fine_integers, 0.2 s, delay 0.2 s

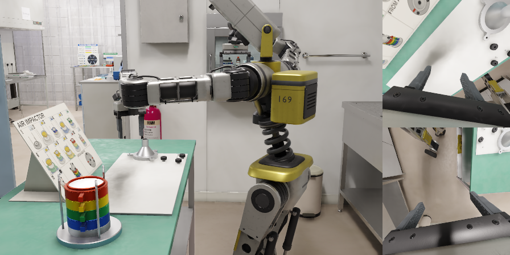R 330 -330 372, 0 0 -100, 79 61 0, 110. L 471 233 166, -1 1 -100, -44 -90 0, 71. Base. Camera -503 1298 496, 54 -82 -21, -84 -55 -1
32969,-32990,37203,13868,28176,-18,11000,47075,23341,16555,-30547,7145,226,7142,0,0,0

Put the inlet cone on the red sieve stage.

32964,-32986,37206,13865,28179,-12,11000,51625,14327,15264,-30506,7309,68,6042,19,0,-3
